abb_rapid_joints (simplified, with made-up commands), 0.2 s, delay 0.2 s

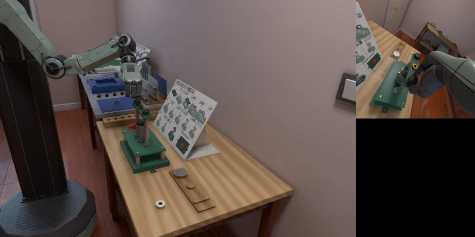R joints -71 26 88 -37 -103 66, 379 516 1012, 0 0 -100, 99 -12 0, 16, tips 18 31 149, 21 78 151, 8 53 85, -14 50 75. Torso joints 765. Base. Camera 1431 277 1397, -84 36 -40, 38 93 3
MoveAbsJ [-71.2,26.4,88.4,-37.4,-102.7,65.6], v10, fine, tool0;
g_MoveTo 16.0;
Set_thumb [18.2,30.5,148.8];
Set_index [20.8,78.2,150.5];
Set_middle [8.3,53.1,85.1];
Set_ring [-13.5,49.8,75.5];
Set_torso [764.9];
Set_base [0.0,0.0,0.0];

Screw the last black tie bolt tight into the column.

MoveAbsJ [-71.2,26.5,88.3,-37.3,-102.8,65.6], v10, fine, tool0;
g_MoveTo 11.2;
Set_thumb [0.3,35.3,148.3];
Set_index [38.4,73.7,150.4];
Set_middle [8.2,53.1,84.3];
Set_ring [-13.5,49.8,74.7];
Set_base [0.1,0.0,0.0];
